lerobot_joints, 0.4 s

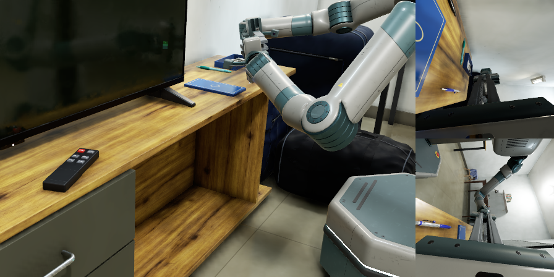R joints 59 17 -64 47 146 -99 2, 595 -8 125, -58 81 0, 17 12 98, 12. L joints 20 34 -38 108 87 -17 55, 637 43 112, 58 -81 0, 17 12 98, 11. Torso joints 443. Base. Camera -54 1576 453, 43 -82 -37, -87 -49 6
{"right_j1.pos": 58.5, "right_j2.pos": 17.1, "right_j3.pos": -64.2, "right_j4.pos": 47.1, "right_j5.pos": 146.3, "right_j6.pos": -99.4, "right_j7.pos": 2.0, "right_grip.pos": 9, "left_j1.pos": 20.4, "left_j2.pos": 34.0, "left_j3.pos": -37.9, "left_j4.pos": 108.1, "left_j5.pos": 87.4, "left_j6.pos": -16.7, "left_j7.pos": 55.4, "left_grip.pos": 8, "t1.pos": 443.3, "forward.pos": 0.0, "left.pos": 0.0, "turn_left.pos": 0.0}

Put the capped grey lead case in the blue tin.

{"right_j1.pos": 58.5, "right_j2.pos": 17.2, "right_j3.pos": -64.1, "right_j4.pos": 47.3, "right_j5.pos": 146.2, "right_j6.pos": -98.5, "right_j7.pos": 2.0, "right_grip.pos": 0, "left_j1.pos": 20.5, "left_j2.pos": 34.0, "left_j3.pos": -38.2, "left_j4.pos": 108.5, "left_j5.pos": 88.2, "left_j6.pos": -17.3, "left_j7.pos": 54.9, "left_grip.pos": 20, "t1.pos": 443.3, "forward.pos": -0.1, "left.pos": -0.1, "turn_left.pos": 0.0}
